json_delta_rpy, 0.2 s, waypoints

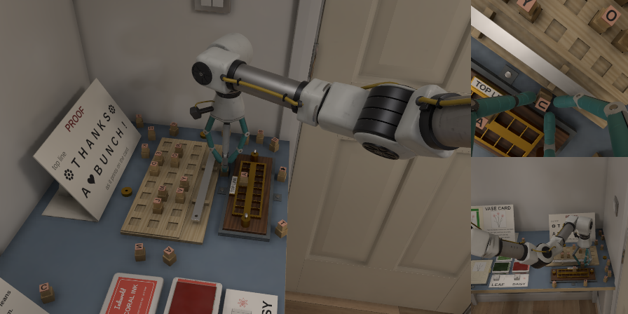R 609 -526 36, 1 0 -100, 48 -88 0, 23, tips 0 -27 200, 11 6 199, -12 7 199. Base. Camera 234 145 691, 35 -68 -64, -87 -49 5

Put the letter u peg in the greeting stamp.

{"arm": {"position": {"x": 0.2, "y": 0.2, "z": -3.6}, "rotation": {"roll": 0.0, "pitch": 0.1, "yaw": 0.1}, "index": {"index_x": 0.5, "index_y": 0.0, "index_z": 0.0}, "middle": {"middle_x": -0.6, "middle_y": 0.2, "middle_z": -0.2}}, "base": {"forward": 0.0, "left": 0.1, "turn_left": 0.0}}
